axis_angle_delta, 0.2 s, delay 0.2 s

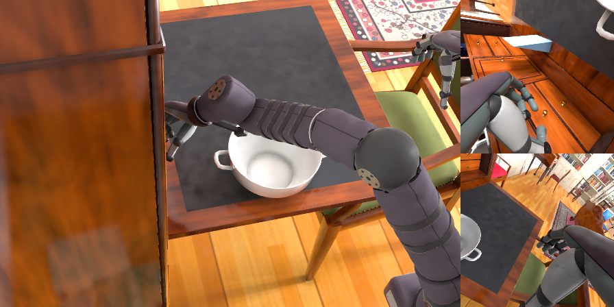R 480 94 402, 0 0 -100, 100 0 0, 114, tips 15 -24 137, 21 109 141, 4 109 141, -13 110 136, -28 111 118. L 543 670 212, -27 64 -72, -95 -7 30, 14, tips 15 -19 121, 16 -61 122, 7 -35 80, -9 -32 70, -22 -32 62. Camera -245 785 1336, 54 -20 -82, -24 -97 7

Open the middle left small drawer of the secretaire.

left position: 3.0 5.5 -6.3; rotation: 0.93 0.36 -0.09 15.5; gripper: 0.1; thumb: 0.1 -1.2 -0.2; index: 0.2 1.2 -0.5; middle: 0.0 0.0 -0.4; ring: 0.0 -0.1 -0.4; little: 0.0 0.0 -0.2
